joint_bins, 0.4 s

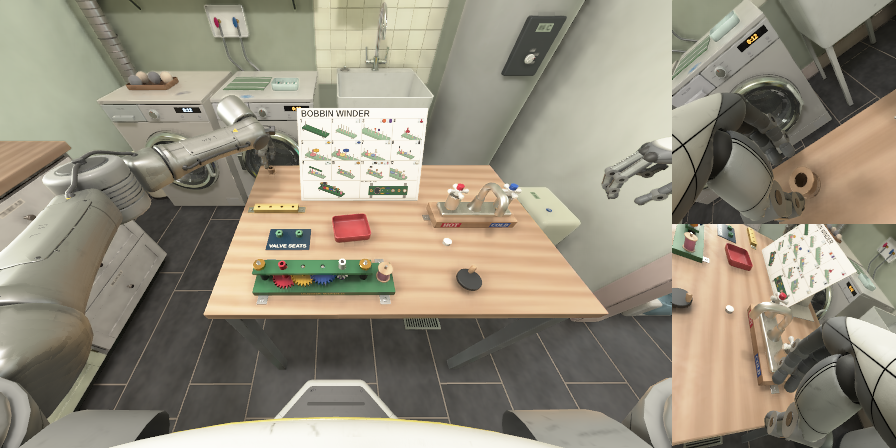R joints 73 108 -74 86 140 -72 -65, 493 -616 203, 0 0 -100, 57 82 0, 29, tips 15 28 134, 25 73 135, 7 73 135, -11 43 71. L joints 71 44 -68 69 57 -58 48, 857 247 54, -1 -1 -100, -100 0 1, 39, tips 14 -23 134, 26 -78 136, 7 -78 135, -11 -43 71. Torso joints 637. Base. Head 0 48. Camera 135 -2 513, 67 0 -75, 0 -100 0

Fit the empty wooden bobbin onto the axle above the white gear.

128 128 128 128 128 128 128 71 128 128 128 128 128 128 128 128 128 128 128 128 128 127 124 127 127 131 131 96 128 128 128 128 128 128 128 128 128 128 128 128 128 128 128 128 128 128
